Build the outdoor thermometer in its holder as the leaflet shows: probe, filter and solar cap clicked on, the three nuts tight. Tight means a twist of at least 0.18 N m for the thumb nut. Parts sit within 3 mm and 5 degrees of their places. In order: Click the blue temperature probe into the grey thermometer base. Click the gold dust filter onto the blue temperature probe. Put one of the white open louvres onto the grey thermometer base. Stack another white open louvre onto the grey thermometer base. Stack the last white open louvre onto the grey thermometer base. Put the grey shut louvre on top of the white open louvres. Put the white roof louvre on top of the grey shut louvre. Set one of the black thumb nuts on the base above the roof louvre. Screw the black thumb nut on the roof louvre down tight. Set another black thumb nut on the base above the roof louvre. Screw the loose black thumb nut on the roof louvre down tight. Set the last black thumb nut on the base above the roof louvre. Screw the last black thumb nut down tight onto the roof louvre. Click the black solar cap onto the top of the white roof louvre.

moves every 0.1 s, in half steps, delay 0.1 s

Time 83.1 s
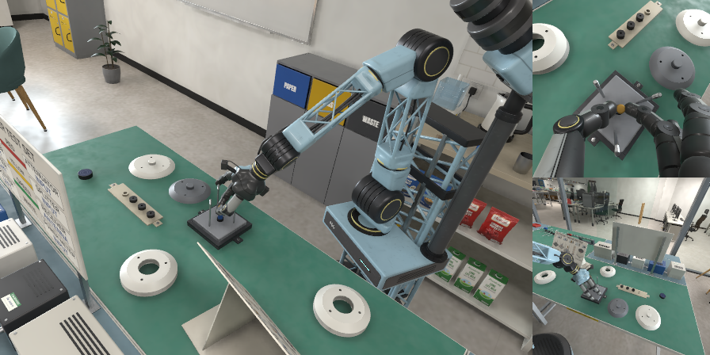C535 R488688474446584510508493599010t500481675i530595676m500515677r470594677e615564502

hold
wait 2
R500504502t500510497m500485494
R500508502
R500510500t500511496m500483493
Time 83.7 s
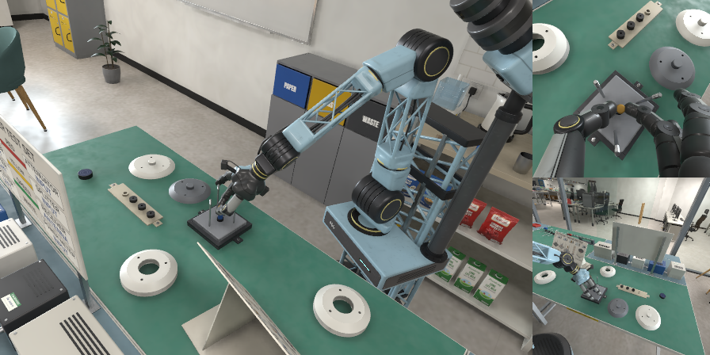C535 R488688475446584510508493599010t500481675i530595676m500515677r470594676e615564502

R500510500t500514494m500479491
R500510500500500498500t500516493m500476489
Rt500518492m500473486
R500502500t500520491m500469484
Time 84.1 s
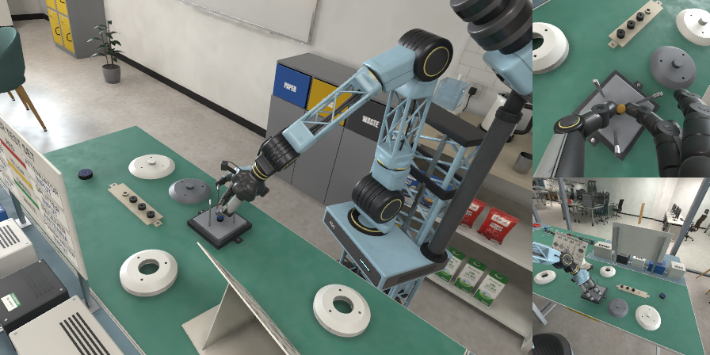C535 R488689474446584510508494599009t500482675i530595676m500514677r470594676e614564501

R500498502t500522490m500466482
R500498500
Rt500520491m500470484r500500501
Rt500514494i500497501m500477490r500498501
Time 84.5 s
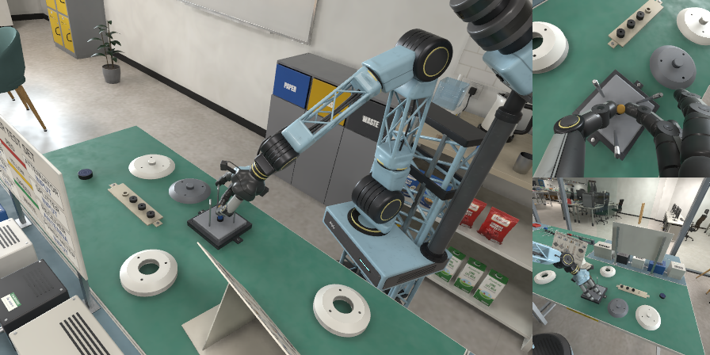C535 R488689474447584510508493599009t500482675i530595676m500514677r470595676e614564501

Rt500509496i500496502m500485494r500496502
Rt500507498i500498501m500489496r500498501
Rt500503499i500501500m500496498r500501500
Rt500501500i500503499m500499500r500503499
Rt500500499m500500499
Rt500499500
Rm500500499
Rt500497500m500502500
Rt500494500i500510495m500507500r500510495
Rt500493500i500517491m500508501r500517491
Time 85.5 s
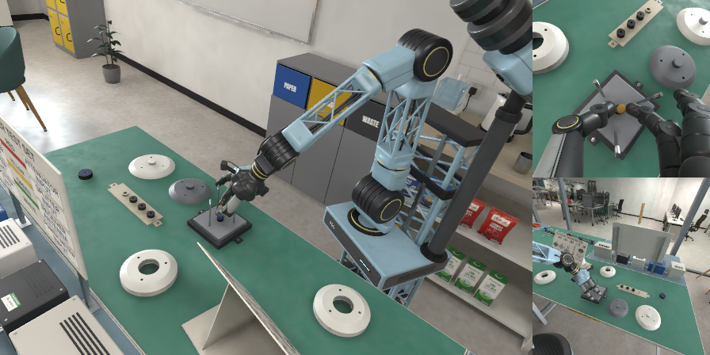C535 R489689474447584510508493599018t500478675i530596676m500519677r470596676e614564502

Rt500496500i500521487m500505500r500517490
R500498502i500519487m500502500r500516489
R500486502i500513490r500513490
R500470500i500508493r500511491
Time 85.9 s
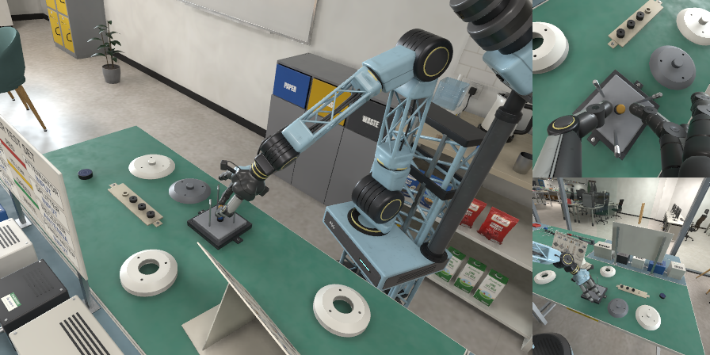C535 R489687475447584510508494599027t500474675i530621661m500524677r470617663e615564502

R500442500i500503497r500507494
R500420500500498498500i500505496
R500426500505488490500i500505496m500500501r500502498
R496444500511478481500i500505496
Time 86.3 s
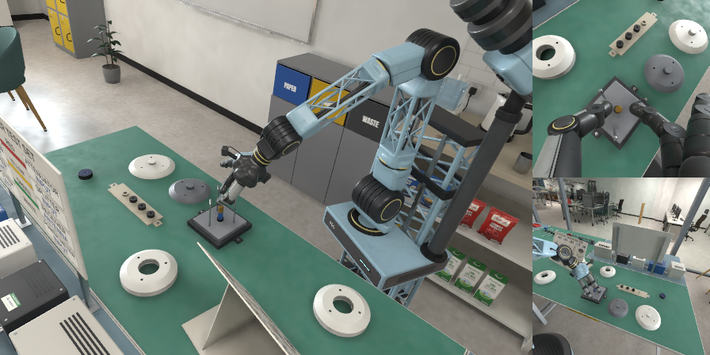C535 R489673475449585509504492600027t500474675i530623658m500524678r470624657e622564506

R494464498512470475500
R496480500512466473500
R496490500510464471500
R494494500510460471500
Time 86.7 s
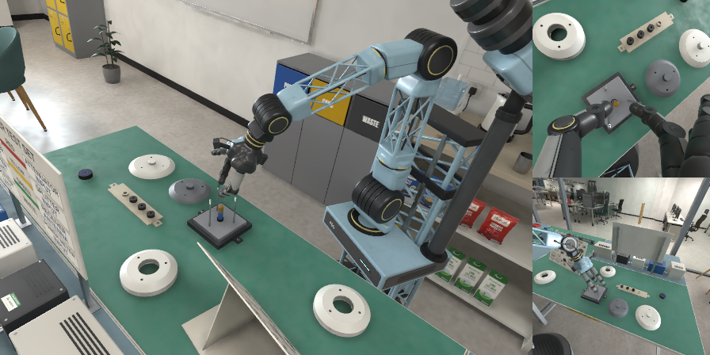C535 R488668474464593506478485596027t500474675i530625657m500524678r470624657e617564504

R494492502508458469500
R494492500508456467500
R494492500504454468500
R496492500502452468500
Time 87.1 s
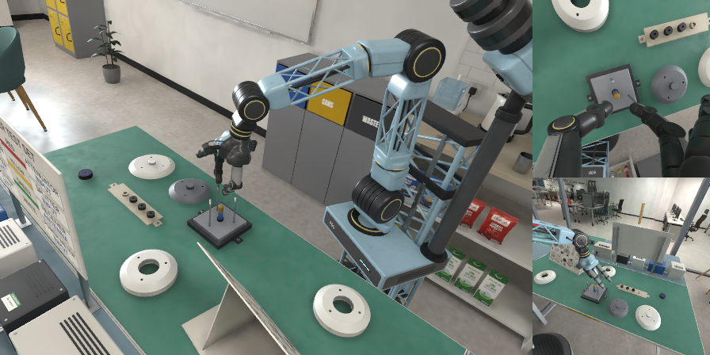C535 R488666474485599502444490582027t500474675i530625657m500524678r470624657e606565498

R496492502500460472500
R496494500499474482500
R498496500499486490500
hold
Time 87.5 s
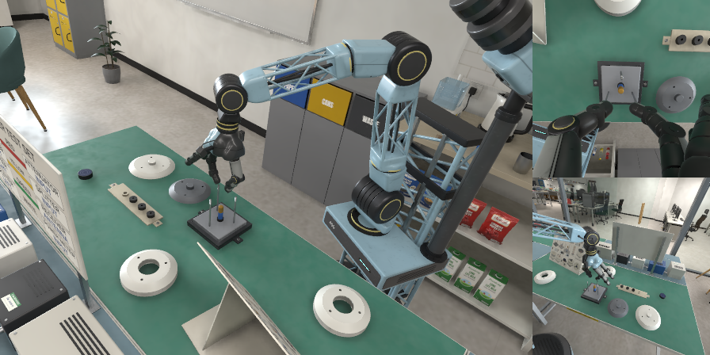C535 R488664474500600500426499568027t500474675i530625657m500524678r470624657e598567495

hold
hold
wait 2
Rt500496502i500498502m500504501r500498502
Rt500479507i500489509m500521505r500490509
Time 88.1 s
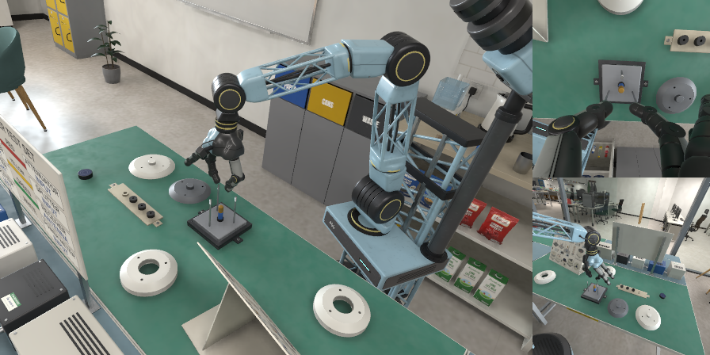C535 R487664475500600500426500568027t500474675i530625657m500524678r470624657e598567495

Rt500460507i500478516m500542505r500478516
Rt500445500i500472517m500557499r500471518
Rt500453495i500477512r500476513
Rt500469494i500485507m500527494r500485507
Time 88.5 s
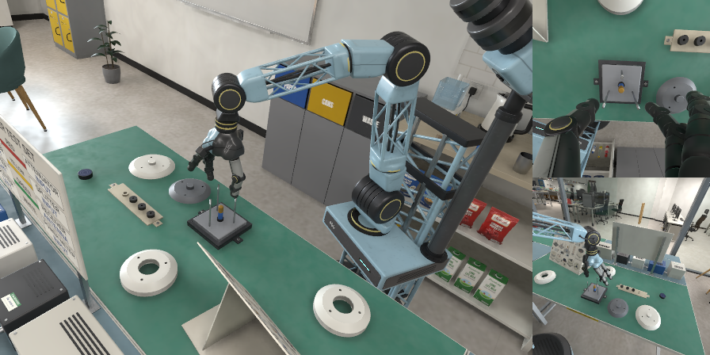C535 R487664474500600500426500568118t500431682i530601673m500572683r470600674e598567495

Rt500484495m500512496
Rt500491497
Rt500495498
R498494496t500497499
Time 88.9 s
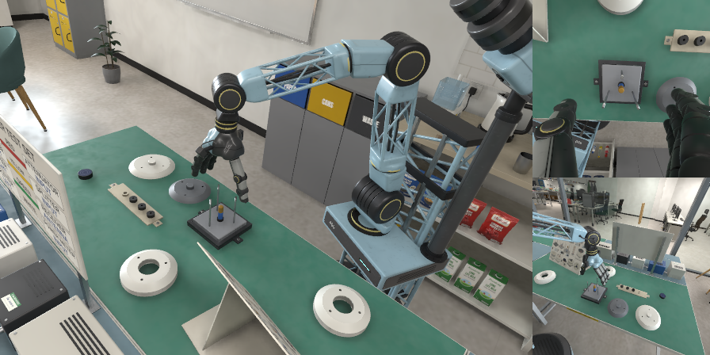C535 R487664474500600500427500568152t500409677i530591678m500590678r470591678e598567495

R493484490498498504500
R485486481497496512500
R475492468494494523500
R471504458493492535500
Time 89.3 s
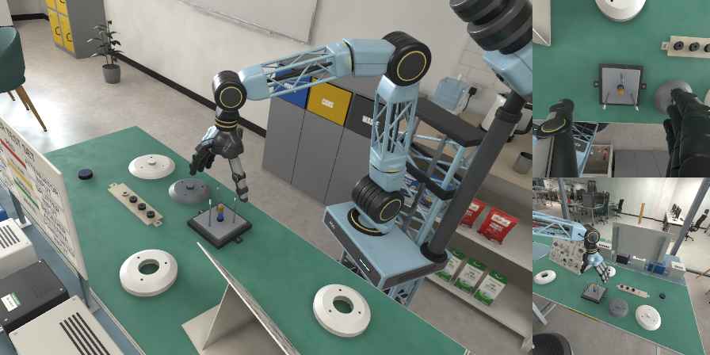C535 R485662471494600499425496566152t500407676i530591678m500591678r470591678e600566496

R471510458489488543500
R473512460488486547500
R471516462490486549500
R466522450491484545500
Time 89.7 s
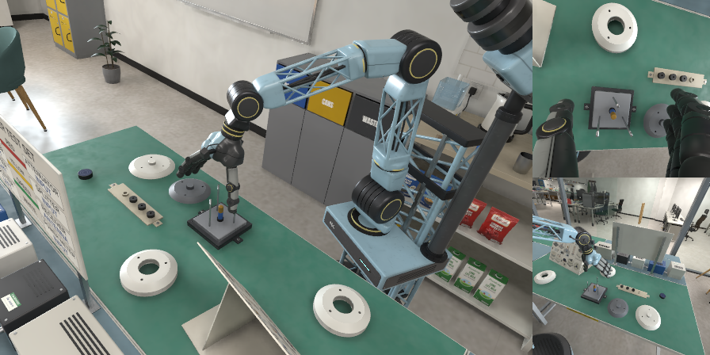C535 R477664462465593490424478560152t500407676i530591678m500591678r470590678e609565500

R455528437495478537500
R440538426500474528500
R434544419505474518500
R434544419510474503500
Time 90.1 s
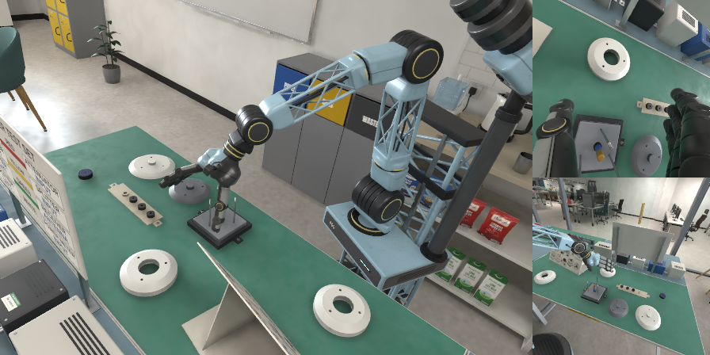C535 R466671448446582481422460548152t500407676i530591678m500591678r470590678e601566494

R438544424515476487500
R445536438520480474500e399538431
R456530451521482464500e397544436
R465524461519486462500e396550446
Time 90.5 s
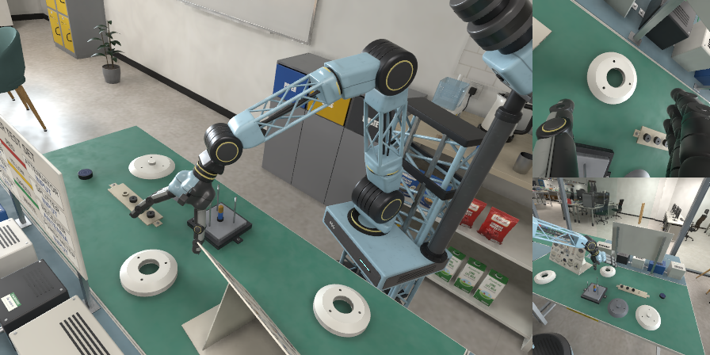C535 R454679433461591484410466528152t500407676i530591678m500591678r470590678e579574480

R467524466519488462500e396558454
R470526468517488465500e395566458
R470532468516490467500e399572460
R474534474512494473500
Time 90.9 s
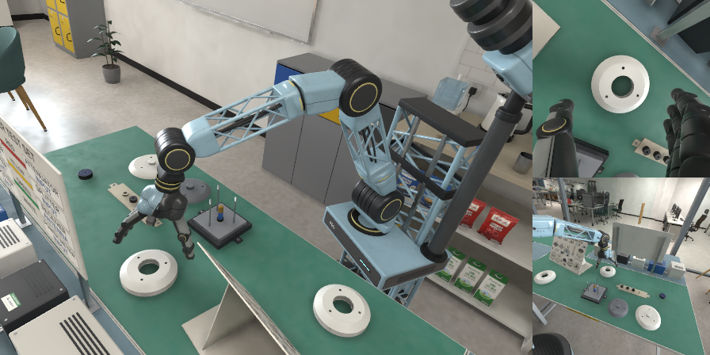C535 R447685426489599495402490516152t500407676i530591678m500591678r470590678e556588470

R485534481507496483500
R493524490504498494500
R498510498
R500502498500500500500
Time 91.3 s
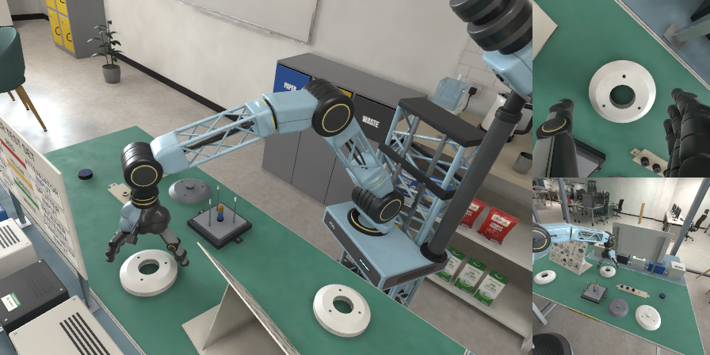C535 R445691422500600500401500514152t500407676i530591678m500591678r470590678e549595466

hold
hold
hold
R498508498500502500500
R496518498500504500500
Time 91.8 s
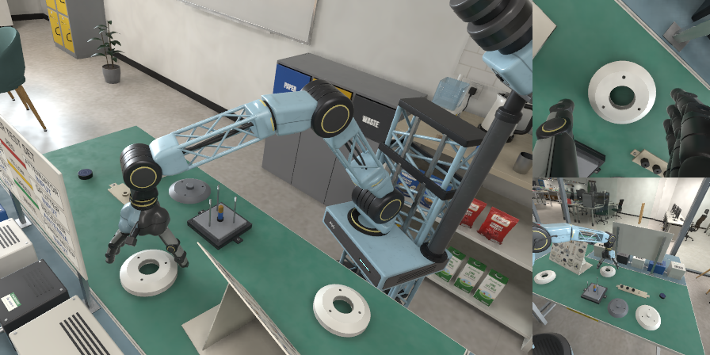C535 R445691422500600500401500514152t500407676i530591678m500591678r470590678e548595466

R494532496
R496540498500502500500
R498540498
R500534500
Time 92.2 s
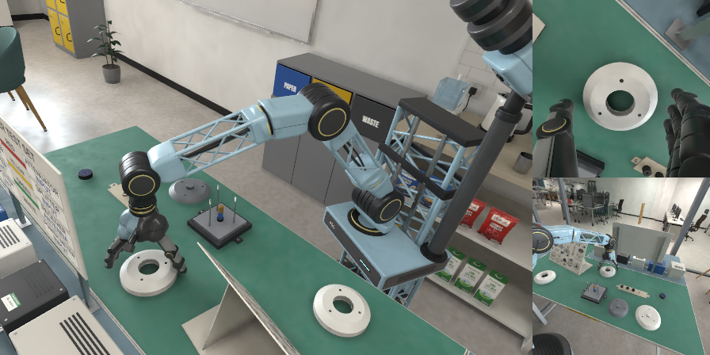C535 R444699421500600500401500516152t500407676i530591678m500591678r470590678e546598464

R502524500
R502518500
R500510500
hold
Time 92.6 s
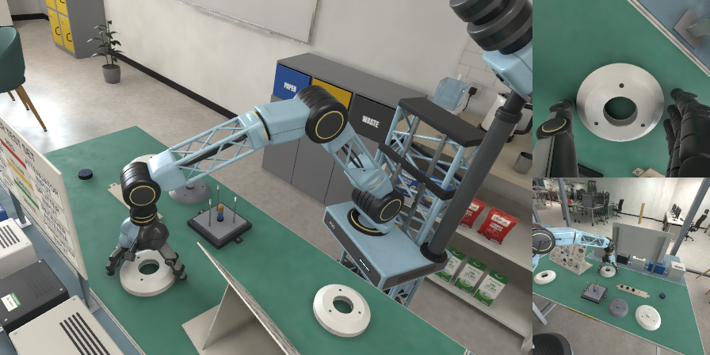C535 R444704421500600500401500516152t500407676i530591678m500591678r470590678e545598464

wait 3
Rt500504500i500496500m500496500r500497500
Rt500507500i500493500m500492500r500493500
Rt500510500i500490500m500490500r500491500
Ri500496500m500495500r500496500
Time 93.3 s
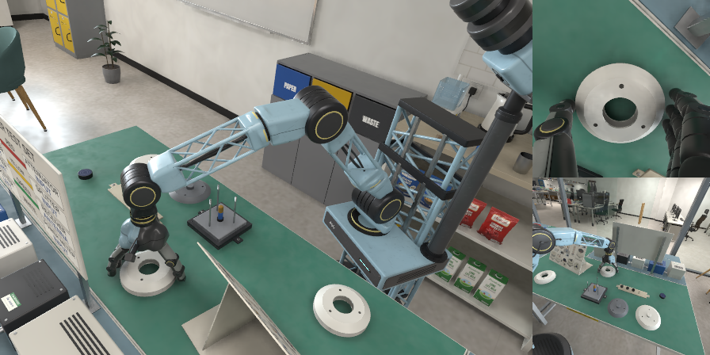C535 R444704421500600500401500516149t500412676i530585678m500584678r470585678e545598464

Rt500496500i500496500m500501501r500496500
Rt500500501i500499500m500496501r500499500
Rt500507503i500496501m500492502r500497501
R500498500t500516504i500494502m500489502r500495502
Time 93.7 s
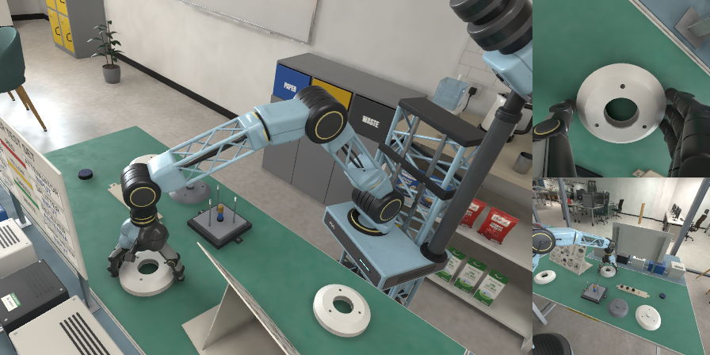C535 R444704421500600500401500516147t500413677i530579679m500583678r470580679e545598464

R502490500t500517504i500493502m500490502r500494502
R502476502m500488503r500494501
R502452504498502500500t500514503i500494501m500486503
R507430512498506500500
